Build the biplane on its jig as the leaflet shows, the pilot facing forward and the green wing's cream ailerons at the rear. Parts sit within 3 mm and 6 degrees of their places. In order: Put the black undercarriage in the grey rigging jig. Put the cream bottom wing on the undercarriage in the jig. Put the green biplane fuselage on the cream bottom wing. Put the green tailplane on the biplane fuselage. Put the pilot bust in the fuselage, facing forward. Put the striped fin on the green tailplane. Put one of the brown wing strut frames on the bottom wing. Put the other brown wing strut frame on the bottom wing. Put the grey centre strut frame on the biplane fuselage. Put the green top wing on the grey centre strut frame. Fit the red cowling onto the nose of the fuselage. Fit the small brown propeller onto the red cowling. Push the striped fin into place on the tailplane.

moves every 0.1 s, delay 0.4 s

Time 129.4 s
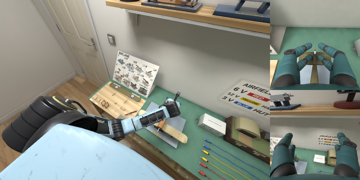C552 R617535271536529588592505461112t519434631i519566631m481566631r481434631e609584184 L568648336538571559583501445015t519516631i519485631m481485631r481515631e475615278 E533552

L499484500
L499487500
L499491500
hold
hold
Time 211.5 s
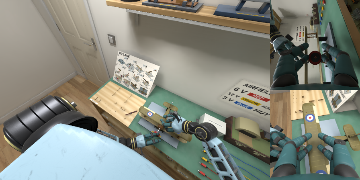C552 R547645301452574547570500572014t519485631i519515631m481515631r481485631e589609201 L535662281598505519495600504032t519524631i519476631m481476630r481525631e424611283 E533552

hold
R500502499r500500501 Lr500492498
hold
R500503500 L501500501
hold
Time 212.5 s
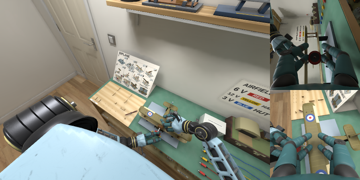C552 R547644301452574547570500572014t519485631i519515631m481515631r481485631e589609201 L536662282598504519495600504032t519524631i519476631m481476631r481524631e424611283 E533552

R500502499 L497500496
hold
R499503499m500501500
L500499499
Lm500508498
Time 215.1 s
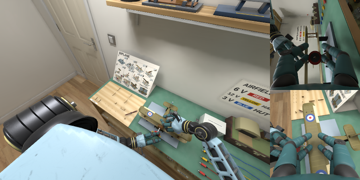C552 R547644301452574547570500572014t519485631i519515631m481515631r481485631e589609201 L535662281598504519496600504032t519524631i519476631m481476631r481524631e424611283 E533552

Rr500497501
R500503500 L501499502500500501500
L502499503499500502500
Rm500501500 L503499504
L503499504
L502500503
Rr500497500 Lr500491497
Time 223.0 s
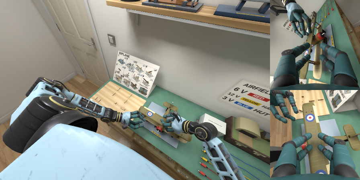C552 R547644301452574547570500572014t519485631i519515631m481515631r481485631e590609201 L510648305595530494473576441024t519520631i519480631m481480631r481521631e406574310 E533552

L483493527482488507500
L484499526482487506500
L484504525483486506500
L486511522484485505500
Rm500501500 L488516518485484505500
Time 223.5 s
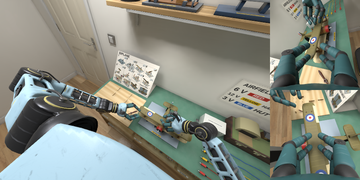C552 R547644301452574547570500572014t519485631i519515631m481515631r481485631e590609201 L502644317592540499476553419024t519520631i519480631m481480631r481521631e402564310 E533552

L492521513486483504500
L494523509486482503500
L496525505487482502500
L497525503488481502500
L499525501489481502500
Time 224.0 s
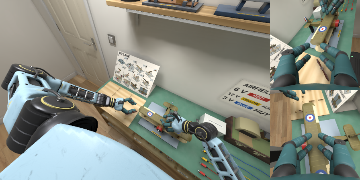C552 R547644301452574547570500572014t519485631i519515631m481515631r481485631e590609200 L496647328587548507492529405024t519520631i519480631m481480631r481521631e401563310 E533552

L499524500489482501500e507517501
L499522499491484501500
L499520499492487501500
L499518498494490501500
L499515499496493500500
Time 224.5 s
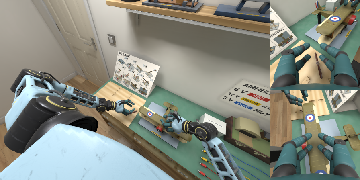C552 R547644301452574547570500572014t519485631i519515631m481515631r481485631e590609200 L495658330582553521518511402024t519520631i519480631m481480631r481521631e404570310 E533552

L500512499497496500500
L500510500
L500508499
L500506499
hold
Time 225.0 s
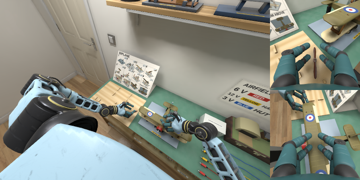C552 R547644301452574547570500572014t519485631i519515631m481515631r481485631e590609201 L494667330578556528533501406024t519520631i519480631m481480631r481521631e406575310 E533552

hold
hold
L500500500
hold
hold
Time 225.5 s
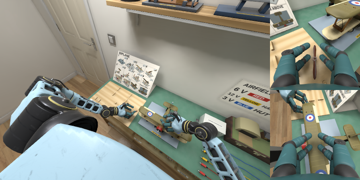C552 R547644301452574547570500572014t519485631i519515631m481515631r481485631e590609201 L495670330578556528534500406024t519520631i519480631m481480631r481521631e407577310 E533552

L500504499
L500509499
L499511499
Rm500501501 L500510499
L500506499
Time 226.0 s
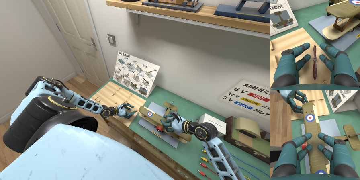C552 R547644301452574547570500572014t519485631i519515631m481515631r481485631e590609200 L495670330578556528534500406024t519520631i519480631m481480631r481521631e407577310 E533552

L500503499
hold
hold
hold
hold
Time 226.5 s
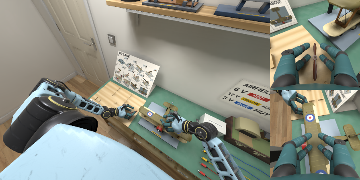C552 R547644301452574547570500572014t519485631i519515631m481515631r481485631e590609200 L495673330578556528534500406024t519520631i519480631m481480631r481521631e409580310 E533552

hold
Lt500495500i500505500m500505500r500495500
hold
Lt500495500i500505500
Lt500495500i500505500m500505500r500494500
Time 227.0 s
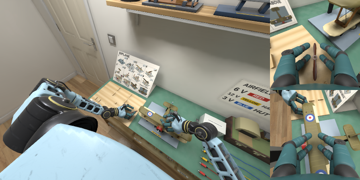C552 R547644301452574547570499572014t519485631i519515631m481515631r481485631e590609201 L495673330578556528534500406024t519520631i519480631m481480631r481521631e409580310 E533552

Li500504500m500505500r500493499
hold
Rm500501500 L500501501501499500500t500498499i500503499m500503499r500494498
Lt500496499i500507498m500506498r500490497
Lt500496499m500506498
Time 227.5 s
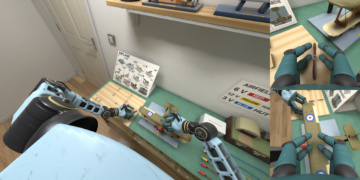C552 R547644301452574547570499572014t519485631i519515631m481515631r481485631e589609201 L495673330578556528534500406011t519513631i519486631m481485631r481519632e409580310 E533552

Lt500497499i500505498
Rm500501500 Lt500503501i500496501m500498501r500495500
Lr500494500
Lr500493499
Lr500492499
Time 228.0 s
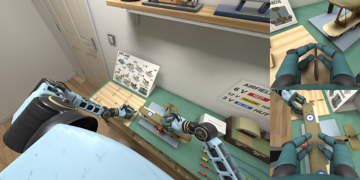C552 R547644301452574547570500572014t519485631i519515631m481515631r481485631e589609201 L495673330578556529535500406000t519508630i519493630m481490630r481516631e409580310 E533552

Lr500492498
Lr500491498
Lm500501500
L500499501r500491497
Rr500497502 L499497501r500491497
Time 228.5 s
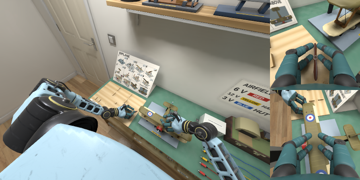C552 R547644301452574547570500572014t519485631i519515631m481516631r481485631e590609201 L495673330578556529535500406007t519512631i519489631m481487631r481515632e409580310 E533552

L500494501m500503499
L500492500
L500492499m500505498
R500503499m500499500 L500493499m500506498
Lm500507498r500495498
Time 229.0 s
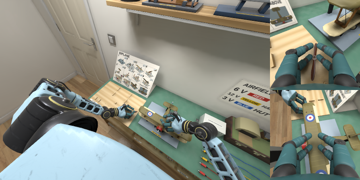C552 R547644301452574547570500572014t519485631i519515631m481515631r481485631e590609200 L494673330578556529535500406007t519512631i519489631m481485632r481511631e408579310 E533552

hold
Lm500508497r500496497
Lm500508497
Rr500497501 Lm500508497
Lm500508497
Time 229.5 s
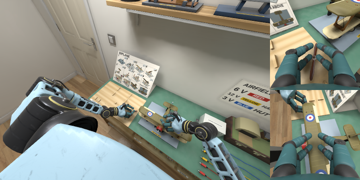C552 R547644301452574547570500572014t519485631i519515631m481515631r481485631e590609201 L494670330578556529535500406007t519512631i519489631m481485632r481511631e407578310 E533552

Lm500508497r500495498
Lm500508497
Rr500497501 Lm500508497
Lm500508497
Lm500508497r500494498
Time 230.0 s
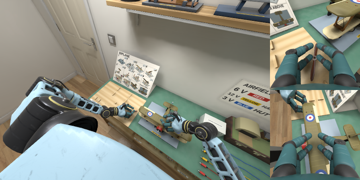C552 R547644301452574547570500572014t519485631i519515631m481515631r481485631e590609201 L494670330578556529535500406007t519512631i519489631m481487631r481512630e407578310 E533552

Lr500494499
Rm500501500r500497501 Lm500509497
hold
Lr500493498
hold
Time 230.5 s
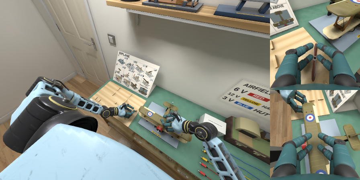C552 R547644301452574547570500572014t519485631i519515631m481515631r481485631e590609201 L494670330578556529535500406007t519512631i519489631m481488631r481513631e407578310 E533552

Rm500501501 Lm500507498r500492497
Lr500491497
hold
Lm500506498
hold
